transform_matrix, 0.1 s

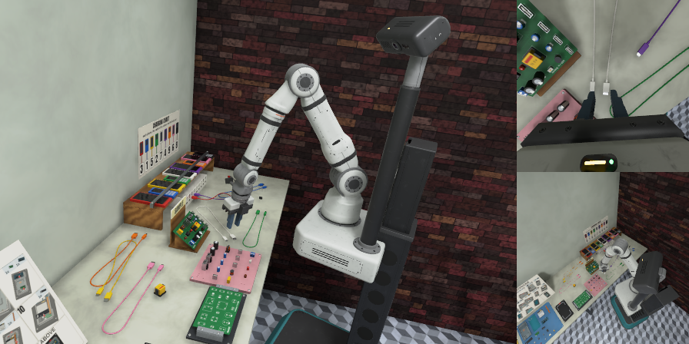R 406 206 869, 16 -5 -99, -34 -94 -1, 28. Base. Camera -156 1207 1549, 40 -84 -37, -87 -47 12
matrix: 0.928 -0.337 0.161 0.406 -0.333 -0.941 -0.052 0.206 0.169 -0.006 -0.986 0.869; gripper: 0.028
base: 0.000 0.000 0.000

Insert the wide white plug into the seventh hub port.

matrix: 0.893 -0.414 0.177 0.399 -0.408 -0.910 -0.072 0.203 0.191 -0.008 -0.982 0.869
base: 0.000 0.000 0.001
